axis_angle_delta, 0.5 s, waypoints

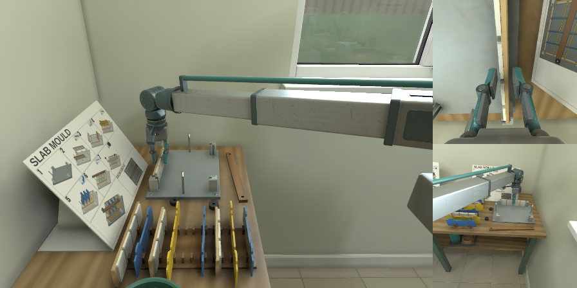R 546 835 60, 0 0 -100, -3 100 0, 25. Base. Camera -334 623 567, 89 1 -45, 1 -100 1

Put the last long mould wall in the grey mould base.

position: -4.0 0.0 7.9; rotation: -0.10 -0.90 0.42 0.1
base: 0.0 0.0 0.0
